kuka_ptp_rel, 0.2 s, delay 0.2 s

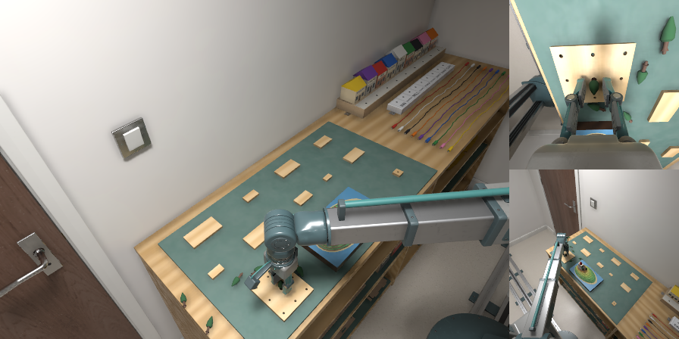R joints -46 87 136 136 0 -86 -44, 558 527 877, 0 0 -100, 100 0 0, 28. Torso joints 659. Base. Camera 247 843 1696, 56 -48 -68, -69 -72 -7

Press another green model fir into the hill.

GRIP(0.3)
